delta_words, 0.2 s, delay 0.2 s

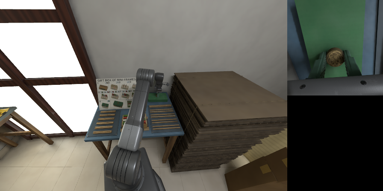R 152 660 806, 0 100 0, 1 0 -100, 34. Base. Camera 1530, 0 63 77, 100 0 0

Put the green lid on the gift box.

R right 1 up 66 near 10 close 33
